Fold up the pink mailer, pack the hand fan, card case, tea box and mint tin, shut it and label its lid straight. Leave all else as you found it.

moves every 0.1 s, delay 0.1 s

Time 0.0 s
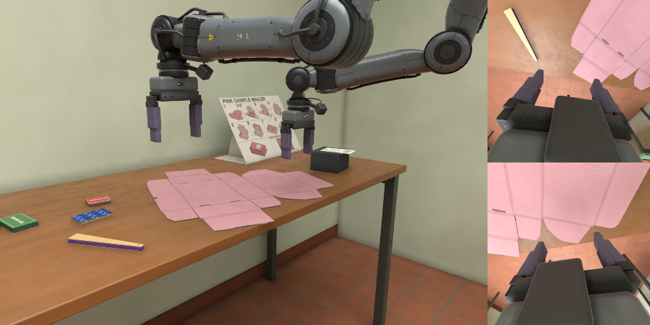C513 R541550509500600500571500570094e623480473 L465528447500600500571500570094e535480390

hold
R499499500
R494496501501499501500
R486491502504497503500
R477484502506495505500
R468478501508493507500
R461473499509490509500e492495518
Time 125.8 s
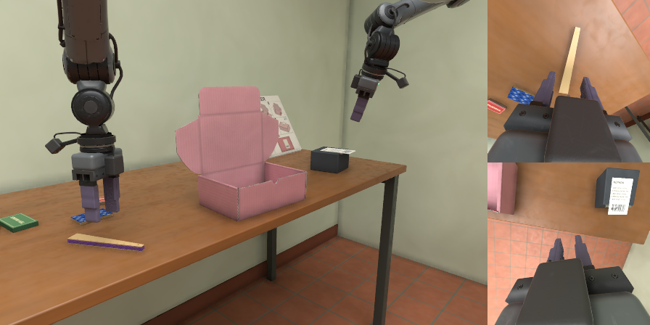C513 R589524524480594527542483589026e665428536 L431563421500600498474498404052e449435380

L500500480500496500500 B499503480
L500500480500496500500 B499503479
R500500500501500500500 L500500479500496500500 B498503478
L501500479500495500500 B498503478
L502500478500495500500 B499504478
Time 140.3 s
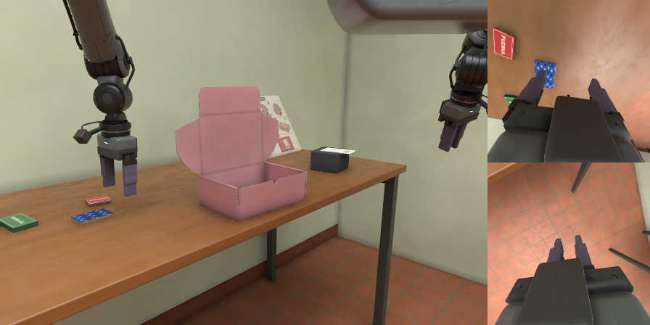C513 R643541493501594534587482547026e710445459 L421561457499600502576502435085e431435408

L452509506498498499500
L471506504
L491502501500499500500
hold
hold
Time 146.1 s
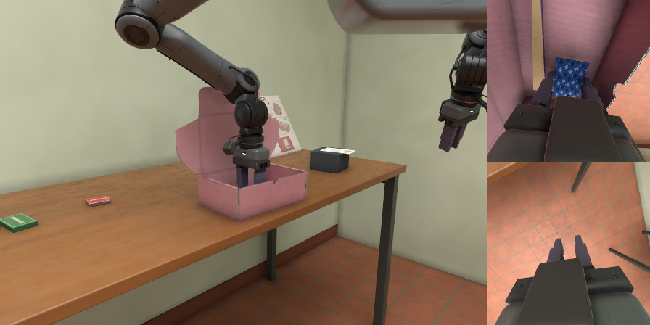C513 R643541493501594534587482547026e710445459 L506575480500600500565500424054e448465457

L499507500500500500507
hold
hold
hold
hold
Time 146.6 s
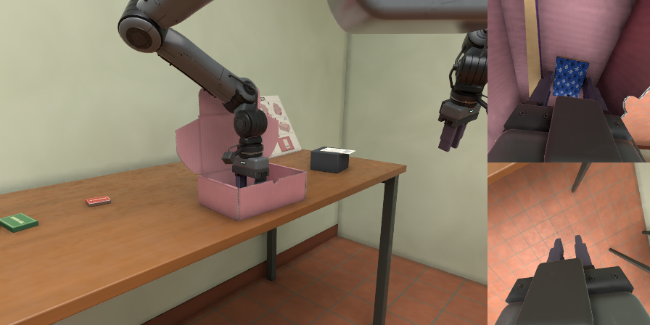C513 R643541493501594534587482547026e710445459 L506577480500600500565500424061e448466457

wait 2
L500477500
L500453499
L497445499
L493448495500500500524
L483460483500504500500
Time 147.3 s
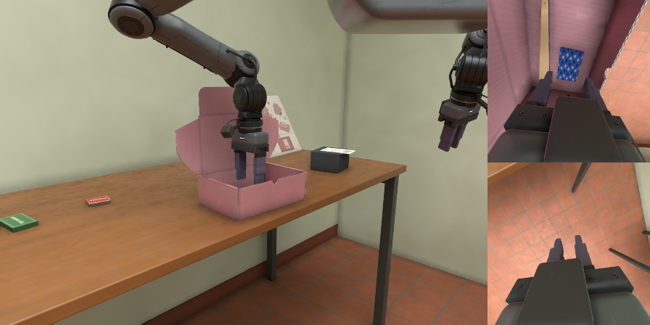C513 R643541493501594534587482547026e710445459 L505556479500600500565500424061e443456453

L471474472500509500500
L464488465499512500500
L461498463499513500500
L460503463500513500500
L459504465500513500500
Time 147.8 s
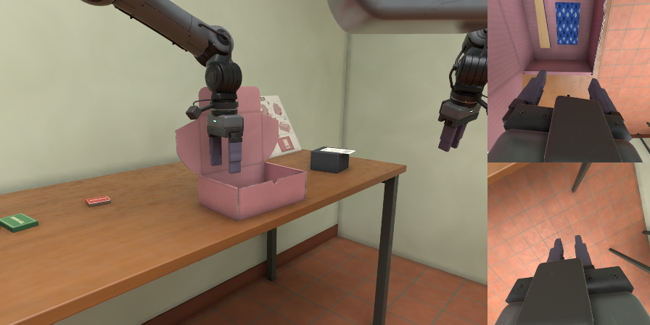C513 R643541493501594534587482547026e711445459 L486549460500600500547500412085e432443425

L455504471500513500500
L451505479500513500500e500476451
L448506489500513500500e502484464
L447507496500513500500e503487474
L446507499500513500500e502491485
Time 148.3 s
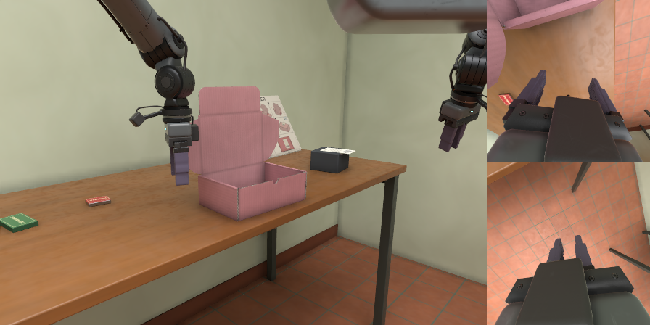C513 R643541493501594534587482547026e711445459 L459553450500600500524500403085e432432402

L445507499500513501500e502494489
L446507500501513501500
L446507500500513500500
L446506501500513500500
L446507501500513500500
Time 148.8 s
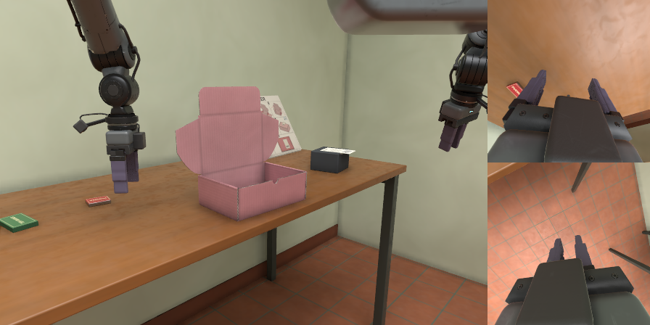C513 R643541493501594534587482547026e711445459 L428557450500600500499500400085e432431401

L446507500500513501500
L447507500500513501500
L447507500500513500500
L446507500500513500500
L446507500501513501500
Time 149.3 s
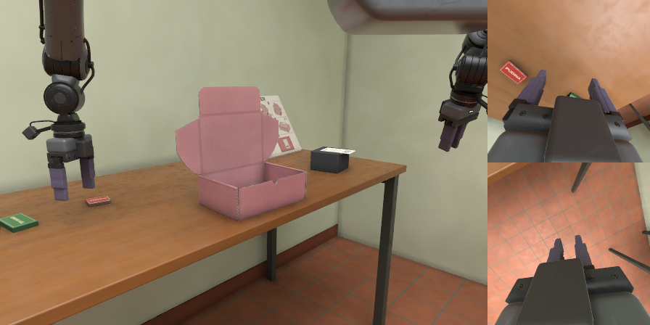C513 R643541493501594534587482547026e711445459 L398561449501600500474500403085e431436410

L446507500500513501500
L447507499500512501500
L450507500500511501500
L469504500500508501500
L490501501
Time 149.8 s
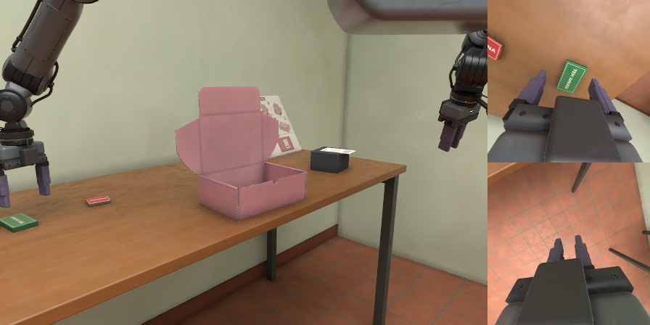C513 R642541493501594534587482547026e710445459 L373564449500600500454500411085e433450425

L498500499
hold
L499501500500500500500
L496508501500503500500
L491515501500508500500
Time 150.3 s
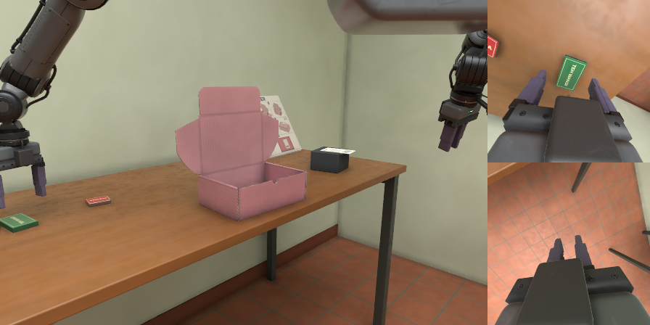C513 R642541493501594534587482547026e710445459 L371565449500600500452500412085e433452427

L490519502500510500500e510528517
L490519502500510500500e513533514
L493519502
L497519500500502501500
L500515499
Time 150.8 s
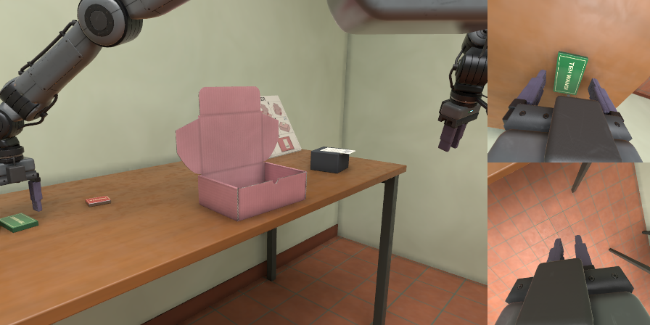C513 R643541493501594534587482547026e710445459 L368576449500600500441500420085e440470434

L500510499
L499505500
hold
hold
L499500500500500500460
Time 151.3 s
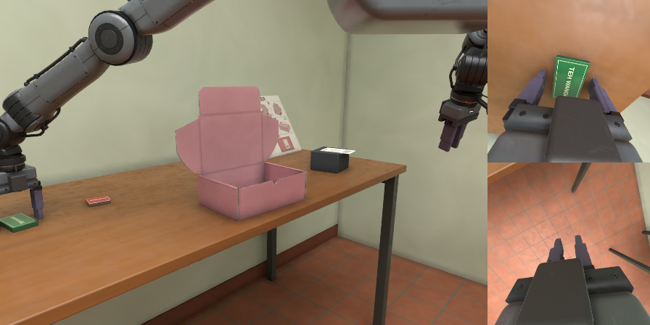C513 R643541493501594534587482547026e710445459 L368578449500600500441500420085e443476433

L500500500500500500460
L500500500500500500460
hold
hold
L501500500500500500460
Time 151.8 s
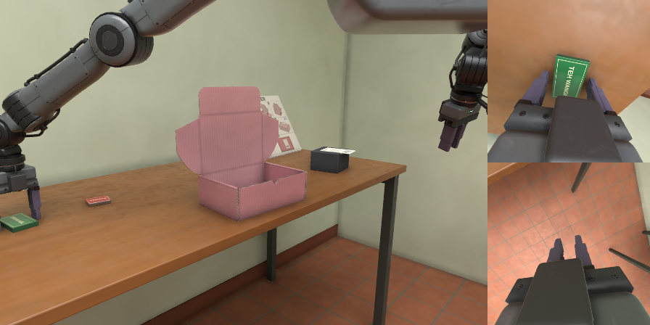C513 R643541493501594534587482547026e710445459 L367578449500600500441500420061e443477433

L500500500500500500460
L500500500500500500490
L501501499500500500490
L500500500500500500490
L500500500500500500490
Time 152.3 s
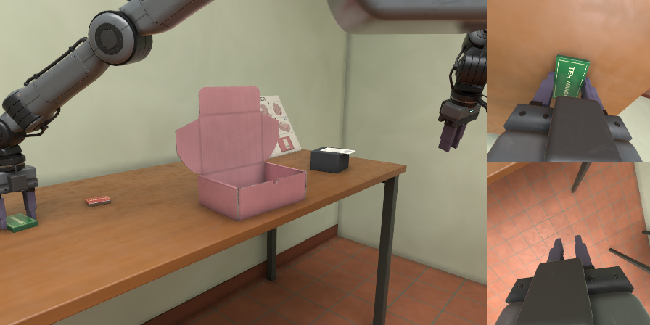C513 R642541493501594534587482547026e710445459 L368578449500600500441500420053e443476433

hold
hold
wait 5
L498485500
L499469500500499500500
L500460501500498500500
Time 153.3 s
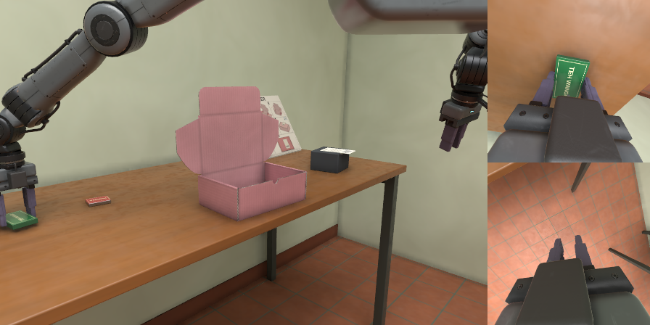C513 R643541493501594534587482547026e711445459 L367572449499600501441500419053e437464433

L508458498499493499500
L519457496499487499500
L532468494500485499500
L542481492500486499500
Re501500500 L550491492500485499500e500471462
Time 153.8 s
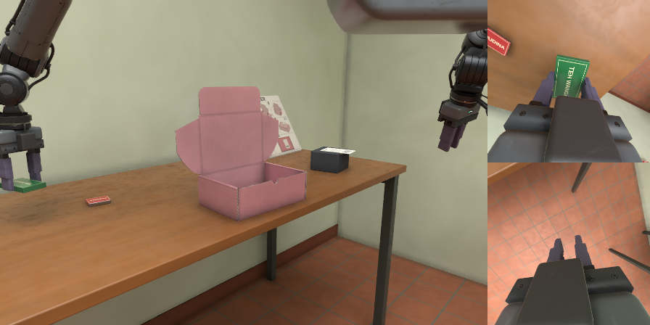C513 R642542493501594534587482547026e710445459 L380553447499600500460499408053e431438413

L553496493500484499500
L553498492500484499500
L554498492500484499500
L554499491500484499500
L553499492500484499500e505492478
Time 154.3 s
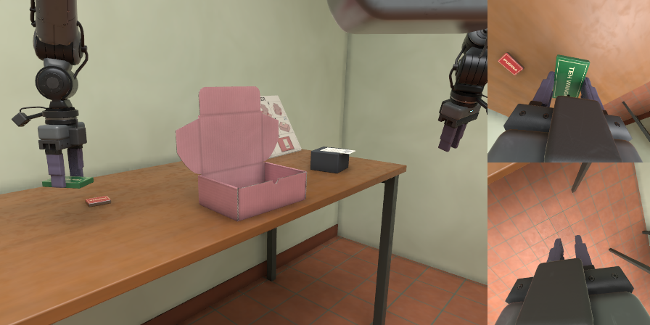C513 R643541493501594534587482547026e710445459 L409552443500600500489500401053e433427398

L553498492500484500500e505495480
L553498491500485500500
L553499491500485499500
L552499491500484499500
L553498492500484500500e502502493
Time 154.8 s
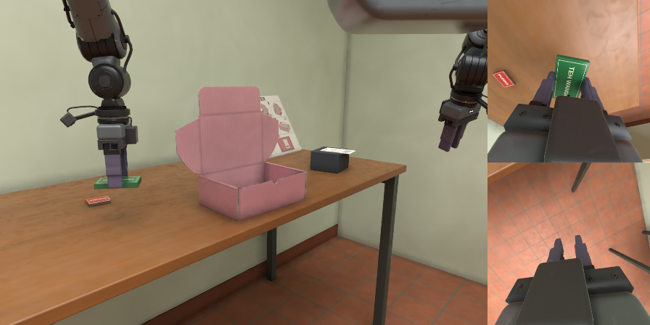C513 R643541493501594534587482547026e710445459 L439551439500600500520500402053e435425390

L553498495500484500500
L552497503500484499500
L550497512500485499500
L547496524500484500500
L543496531500484500500
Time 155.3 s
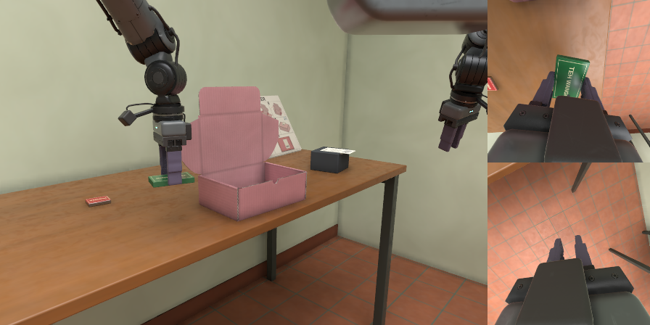C513 R642541493501594534587482547026e710446459 L467549443500600500549500413053e433431398

L540496535500484500500
L539495536500484500500
L539495537500490500500
L539496537500496500500
L539496537e513518562
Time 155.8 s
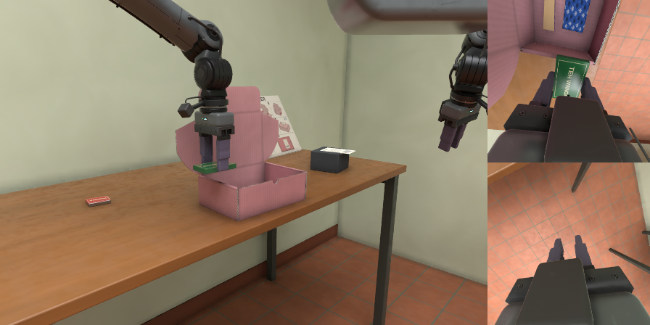C513 R643541493501594534587482547026e710446459 L489547463500600500566501425053e432445429

L539497536e520515562
L535509533
L530525527
L520538517
L509547507500500499500
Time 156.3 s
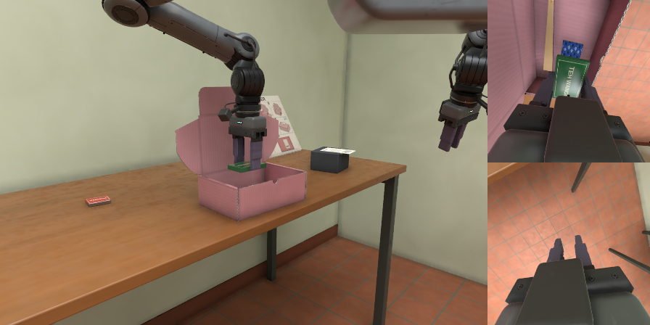C513 R643541493501594534587482547026e710445459 L506556480499600500566500425053e444456456

L501546501
L498538499
L498527500
L499518499501500500510
L499509499500500500508
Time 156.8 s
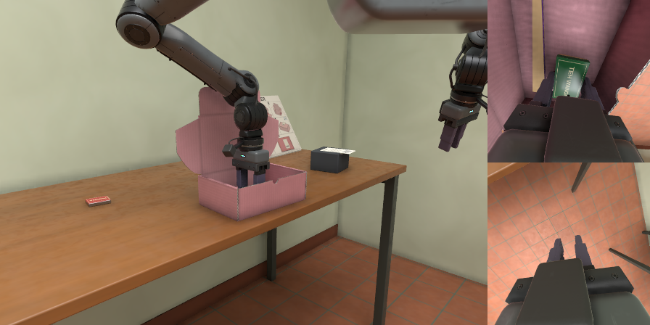C513 R643541493501594534587482547026e710445459 L506575480500600500566500425053e448464457

hold
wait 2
L500500500
hold
hold
L500477500e495487500
